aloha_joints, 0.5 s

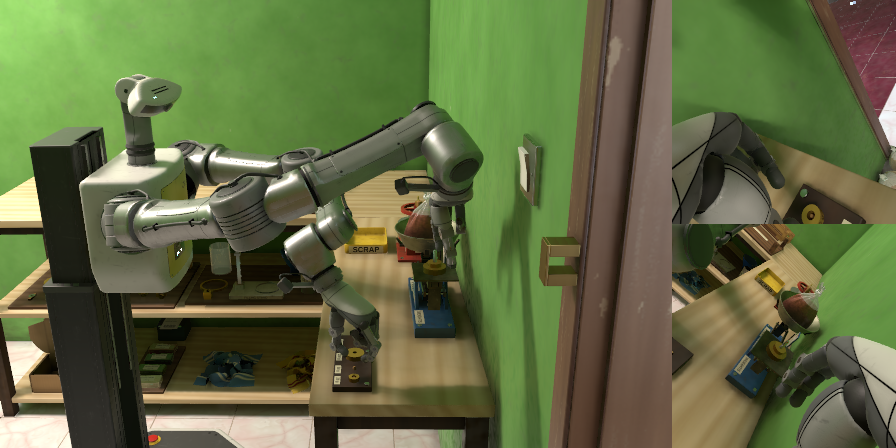R joints 92 64 -62 57 127 -95 -69, 714 -376 1087, 11 0 -99, 2 100 0, 69, tips 12 8 134, 26 93 136, 7 93 136, -11 43 71. L joints 102 -5 -79 57 -115 62 -119, 545 -361 859, 3 -1 -100, -86 51 -3, 17, tips 16 -27 122, 17 -74 123, 7 -47 80, -11 -43 71. Torso joints 590. Base. Camera 567 -1561 1556, -4 94 -33, 100 4 -3
[1.788, -0.093, -1.382, 0.994, -1.999, 1.074, -2.082, 0.16, 0.016, -0.027, 0.122, 0.017, -0.074, 0.123, 0.007, -0.047, 0.080, -0.011, -0.043, 0.071, 1.613, 1.124, -1.082, 0.994, 2.210, -1.650, -1.201, 0.67, 0.012, 0.008, 0.134, 0.026, 0.093, 0.136, 0.007, 0.093, 0.136, -0.011, 0.043, 0.071, 0.590, 0.000, 0.000, 0.000]

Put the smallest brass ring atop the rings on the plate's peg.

[1.771, -0.107, -1.363, 0.990, -2.030, 1.085, -2.078, 0.16, 0.015, -0.027, 0.122, 0.017, -0.074, 0.123, 0.007, -0.047, 0.080, -0.011, -0.043, 0.071, 1.613, 1.123, -1.082, 0.993, 2.210, -1.650, -1.202, 0.67, 0.012, 0.008, 0.134, 0.026, 0.093, 0.136, 0.007, 0.093, 0.136, -0.011, 0.043, 0.071, 0.590, 0.000, 0.000, 0.000]
